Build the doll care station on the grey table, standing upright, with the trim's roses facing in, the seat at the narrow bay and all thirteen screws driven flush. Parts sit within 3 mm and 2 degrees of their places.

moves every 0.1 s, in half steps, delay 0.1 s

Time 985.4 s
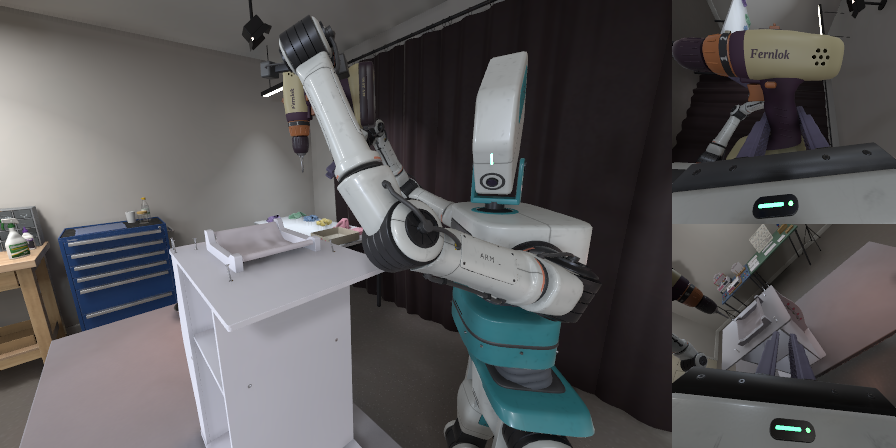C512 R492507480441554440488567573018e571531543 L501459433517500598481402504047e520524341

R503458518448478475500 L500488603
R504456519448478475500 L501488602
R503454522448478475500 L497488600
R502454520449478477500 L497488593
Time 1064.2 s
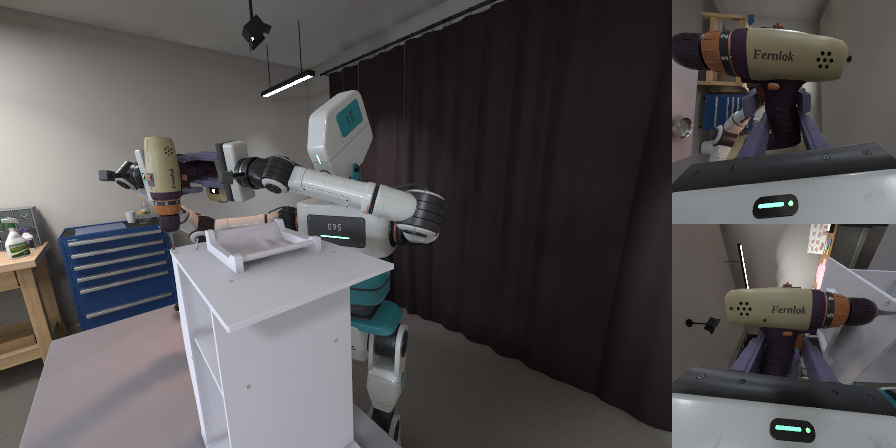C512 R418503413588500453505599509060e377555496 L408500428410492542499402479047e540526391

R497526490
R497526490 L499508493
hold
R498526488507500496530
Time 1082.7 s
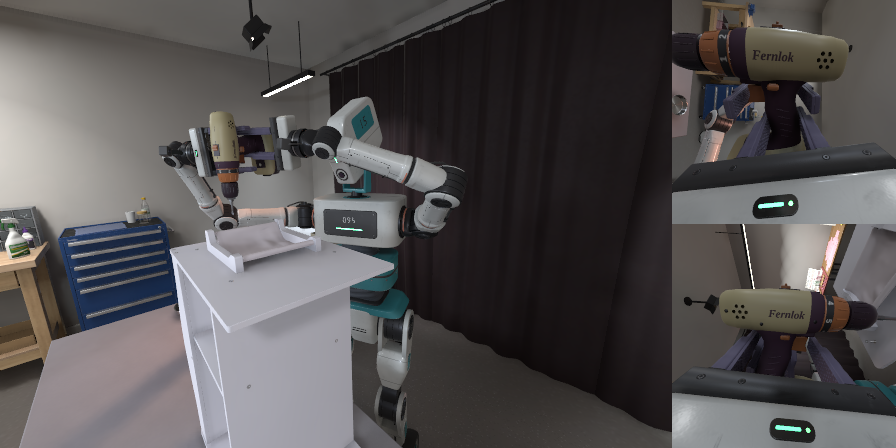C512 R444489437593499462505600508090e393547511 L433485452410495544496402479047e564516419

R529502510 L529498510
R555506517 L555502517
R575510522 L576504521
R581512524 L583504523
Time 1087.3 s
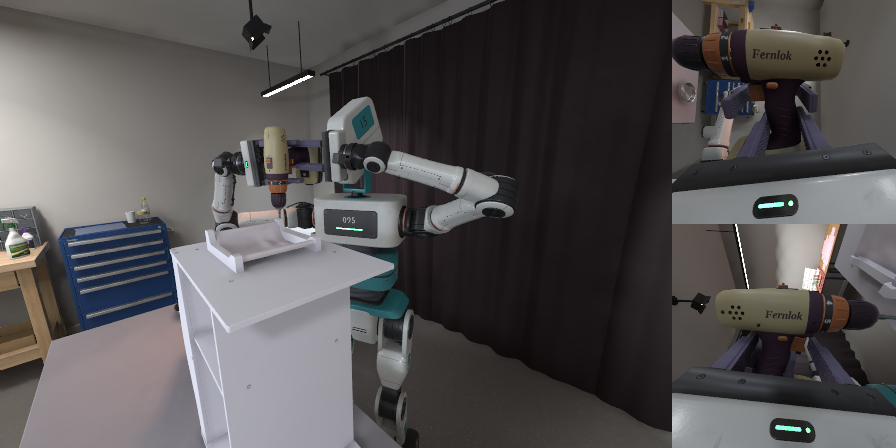C512 R475498444591500459504599510090e390553518 L464493459410493544497402479047e594523418

hold
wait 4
R500500500
R499500498
hold
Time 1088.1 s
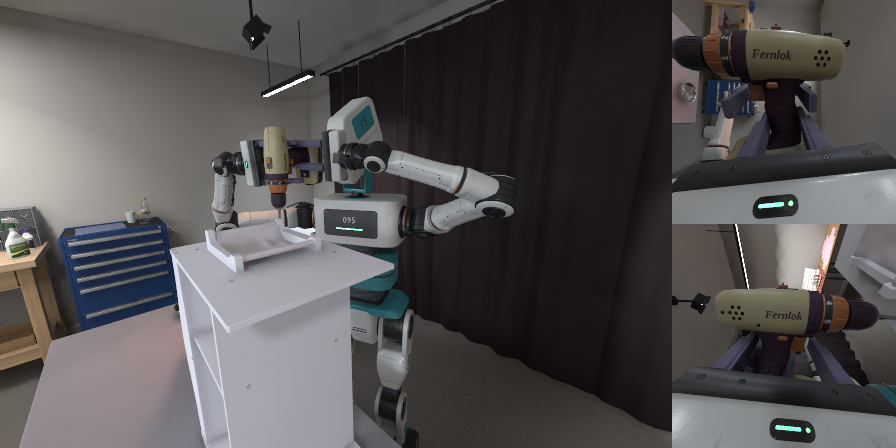C512 R474498444591500459504599510090e390553518 L464493459410493544497402480047e594523418

hold
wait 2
R503500500 L503496500
R504500499 L504496499
R506500498 L506496498
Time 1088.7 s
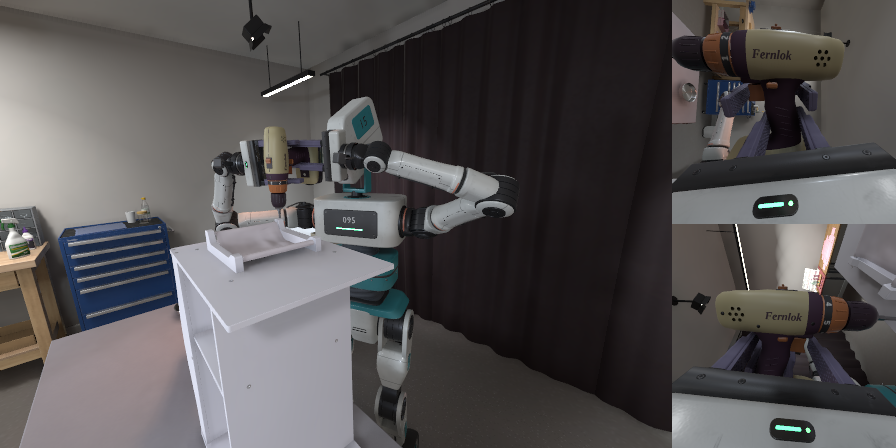C512 R474498444591500459504599510090e390553518 L464493459410493544497402480047e594523418

hold
R503498500 L504496499
hold
R503502500 L501498502502498499500
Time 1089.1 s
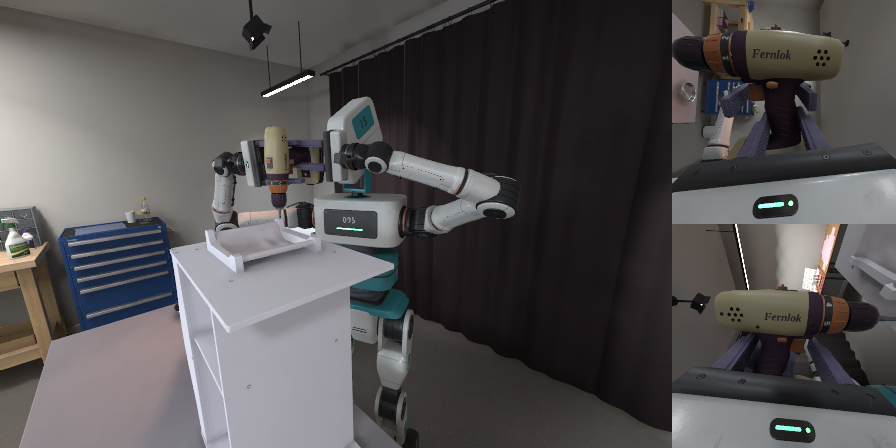C512 R475498443591500459504599510090e391553517 L465493459411493544497402479047e595523418

R501504502503500500460 L501500502
R500502500503500500460
R500500500500500500460 L500500500503500497500
R500502500
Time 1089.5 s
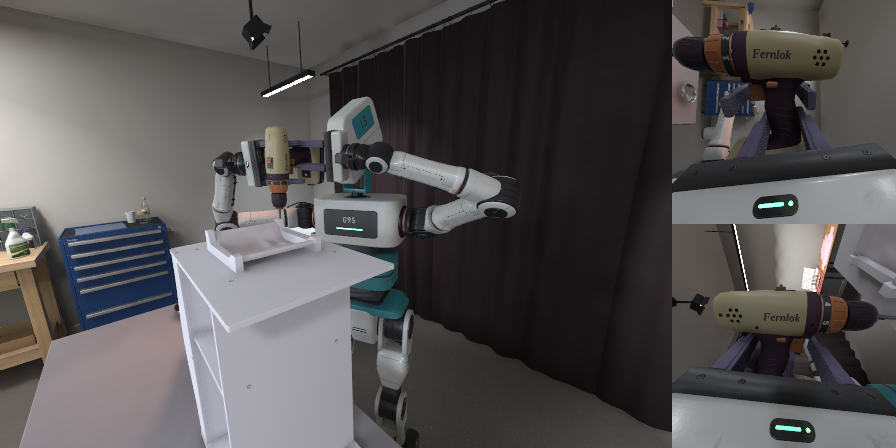C512 R475498443591501459504599511090e391553517 L465493459410493543498402480047e595523419

R500504500502500499500 L499504498
R500514500503500500460 L499506498506500498500
R496526493506500501490 L499508496
R494530492509500498490 L499508496
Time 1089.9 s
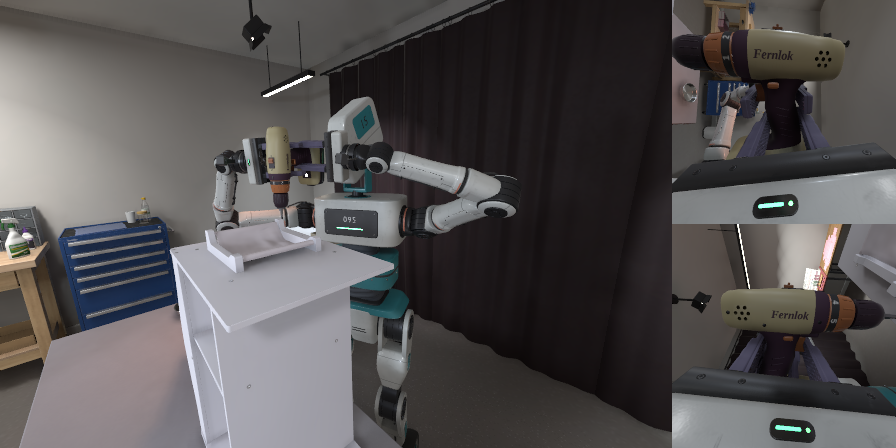C512 R476497445591500459504600508062e391552517 L465493460410493544498402480047e595523418

R495530491509500498490 L499512496505500496500
R495532491509500498490 L498512494
R494532489509500498490 L498512494
R494532489 L499512493
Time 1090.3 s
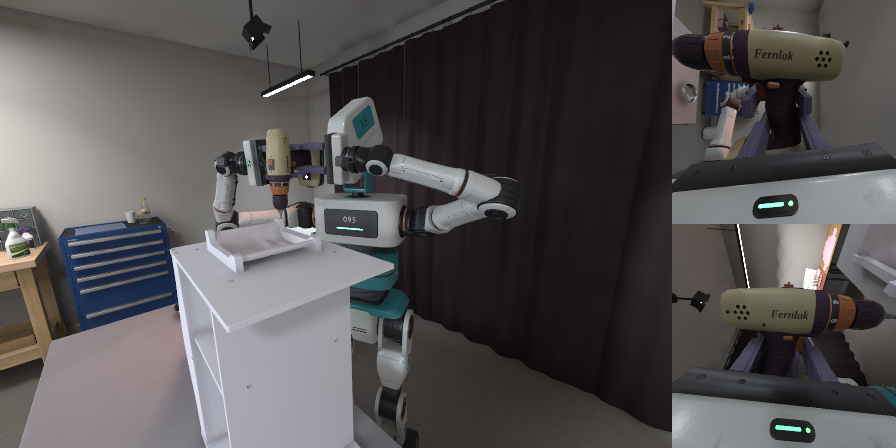C512 R476498445591500458504600508061e390553518 L465495460410493543498402480047e595524418

R494534489 L499514493
R494532489 L498514494
R494532489 L496512493
R493532488 L498512491
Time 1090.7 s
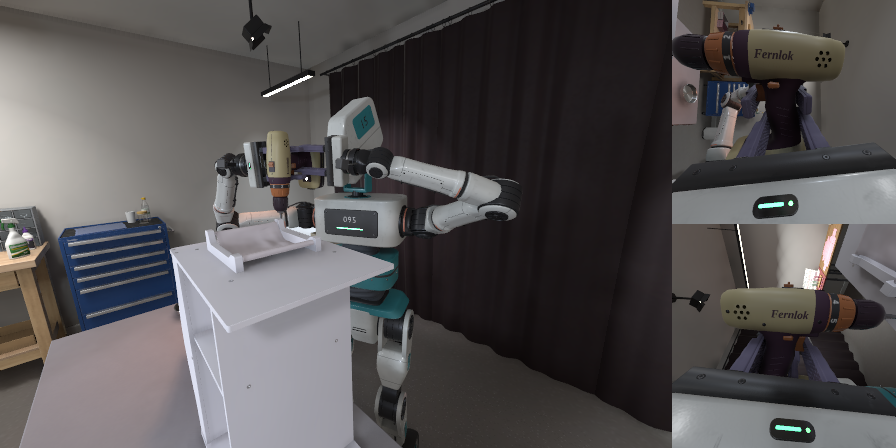C512 R476499445591500458503600508061e390554518 L465496460410493543498402480047e595525418

R494532489 L498512491506502495500
R494532489 L499512493
R494532489510498497500 L499512493
R494530489 L498512494
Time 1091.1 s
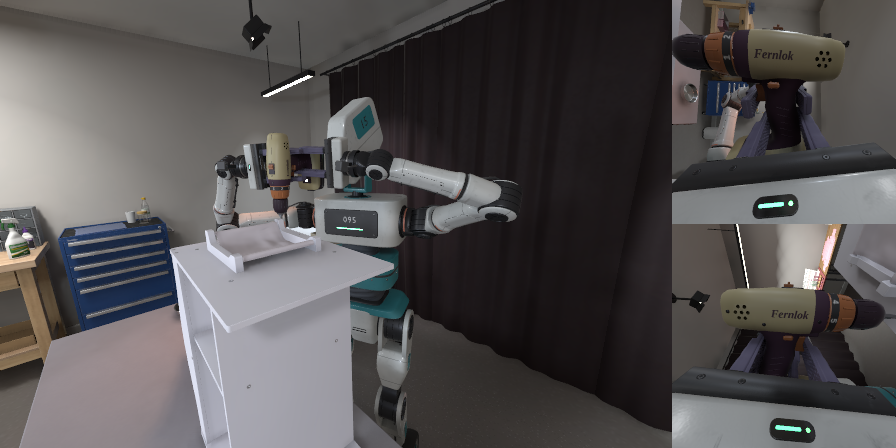C512 R476501445591500458504600508061e390555519 L465497460410493543498402480047e595526418

R494530489
R494530489 L499512493
R495530491 L501512494
R495530491
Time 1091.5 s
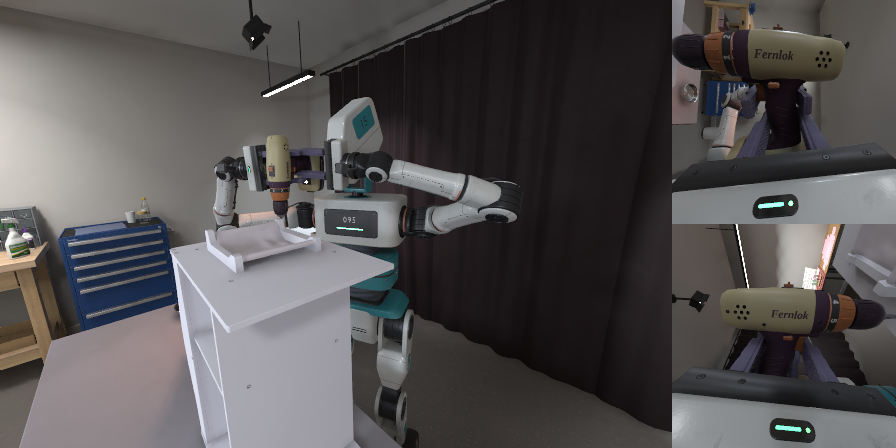C512 R476502445591500459504600509061e390556519 L465498459410493543498402479047e596527417

R495530491 L499510496
R495530491 L499510496
R495530491 L501510494
L501510494
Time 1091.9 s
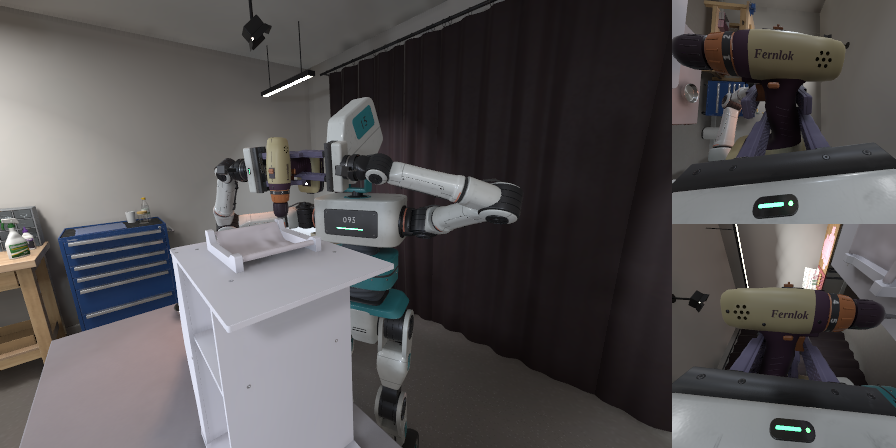C512 R476503445591500459504600509061e390556519 L464500460410492543498402479047e596527417

R496530488
hold
hold
hold
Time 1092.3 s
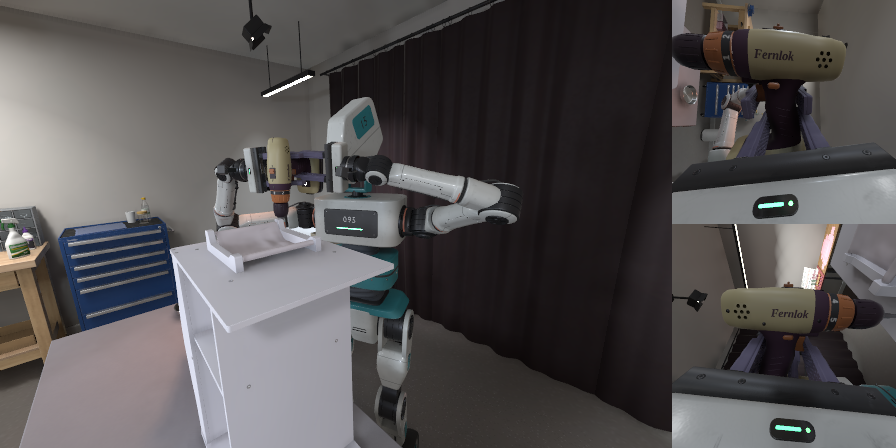C512 R476503445591501459503600509061e390556520 L464500460410492542499402479047e596527417

R496530488509500495529
hold
R496502493500500500500 L496498493500500500500
hold
hold
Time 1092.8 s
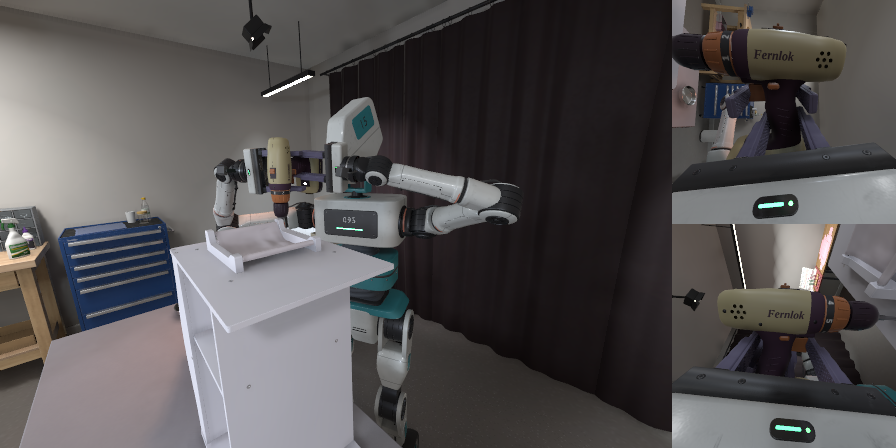C512 R476503444591502459502600507090e390556519 L464499460410491542500402479047e596527417

L499500496
hold
R502500499502500499500
hold
R500502500
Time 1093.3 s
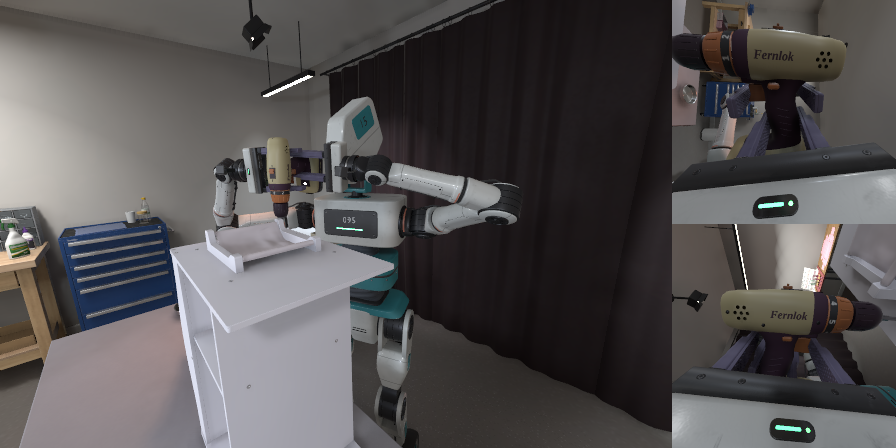C512 R476503444591501459503600509090e390556519 L464499460410491542499402479047e595527417

hold
R500486500 L499486496
R499458498 L499464496
R502438499 L503440497
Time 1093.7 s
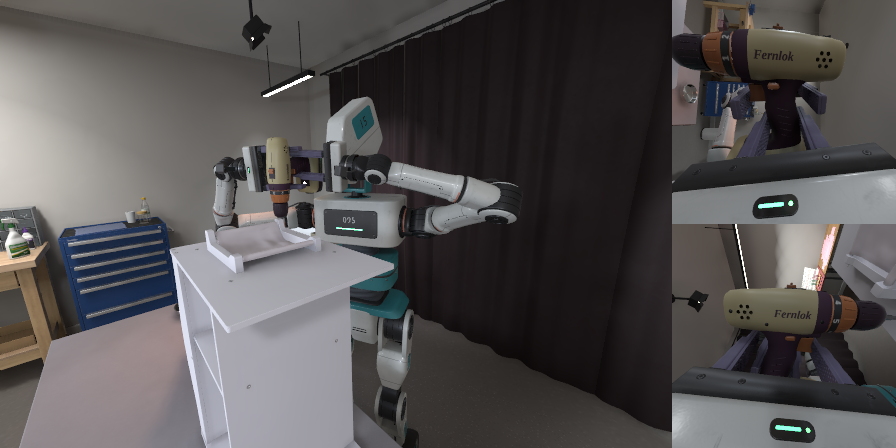C512 R475499444591501459503600509090e390553518 L463497459410492542498402478047e595525418

R503430503 L504432502
R482438512 L503438503
R443456525 L501444502
R415474538 L500460500
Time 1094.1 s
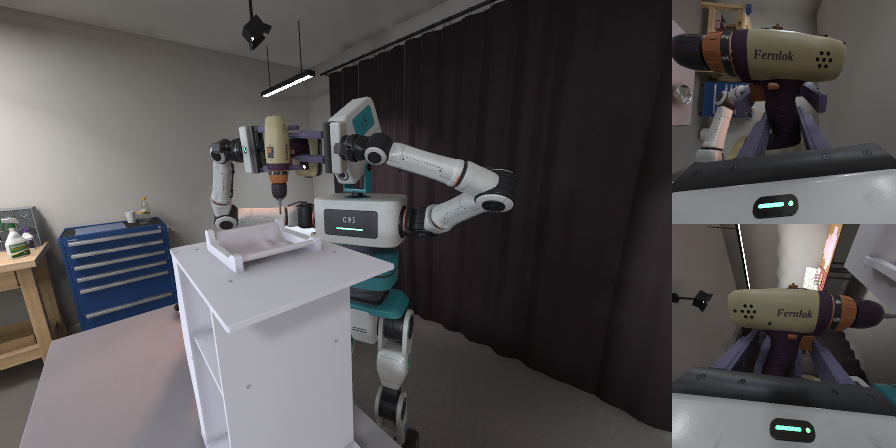C512 R470487446591501459503600509090e391546516 L464484459410492542499402479047e594518421

R403490546 L501478502
R415498541 L501490502
R433502532
R457502520
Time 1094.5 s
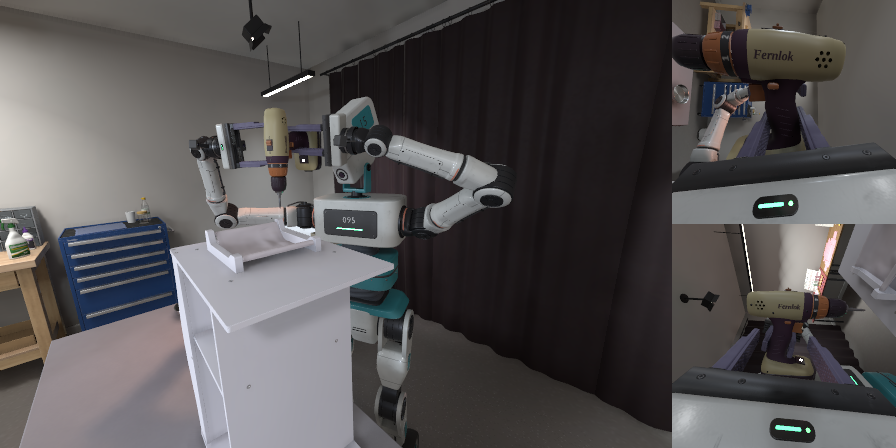C512 R452485455591500459504600509090e389548524 L464482459410492542499402479047e594517421

R482500510
hold
hold
hold
hold
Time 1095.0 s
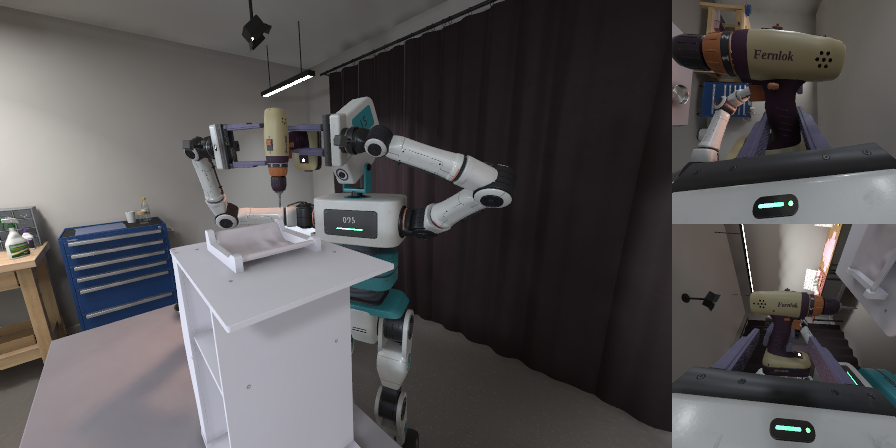C512 R449485456591501459503600509090e389548525 L464482459410492542499402479047e594517421

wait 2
R503500503
hold
R501500502
hold
L503494497
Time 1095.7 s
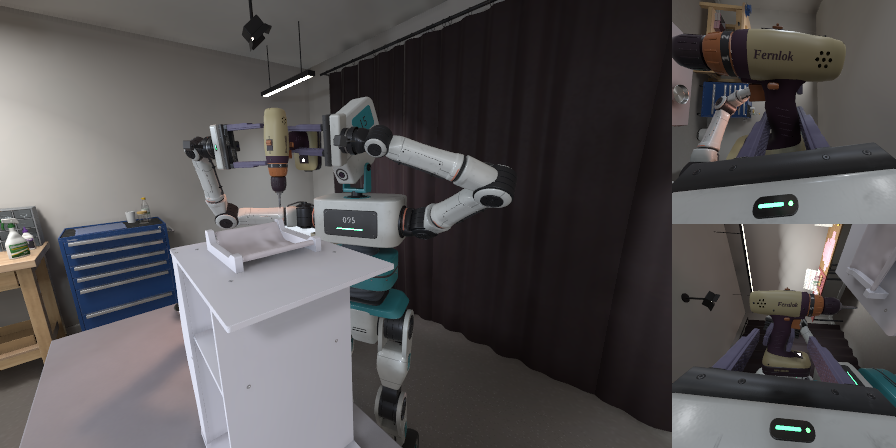C512 R449485456591501459503600509090e389548525 L464482459410492542499402479047e594517421

L512494477494496502500
L522496451491492505500
R503500500 L533496424487490506500
L539496409485488504500
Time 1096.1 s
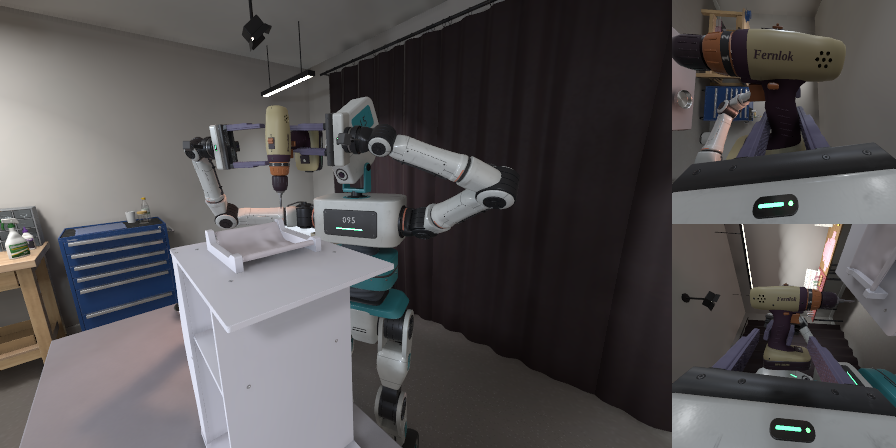C512 R449486456591501459503600509090e389548525 L466482454409492540500402482047e596519421

L541494402483486504500
L542496406483486504500
L543494403482484507500
L543494403482486507500
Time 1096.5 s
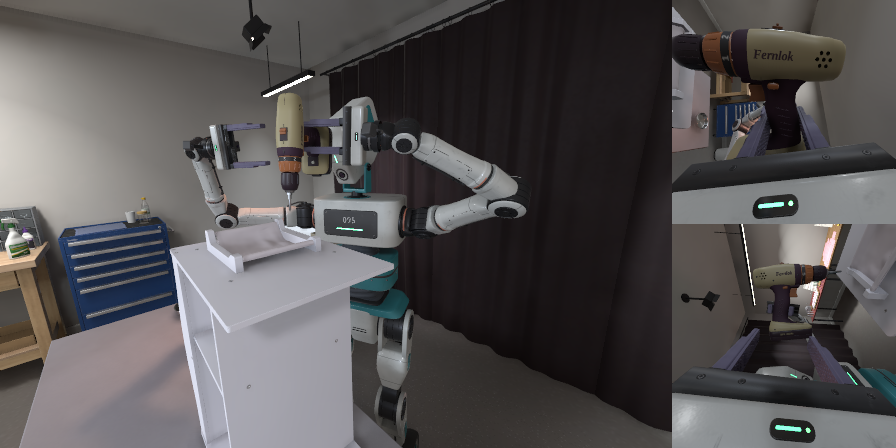C512 R449486456591501459503600509090e389548525 L475483432405495531504400494047e603524421

L541494407483486504500
L537494413484486503500
L533492427485488504500
L528492439488492504500
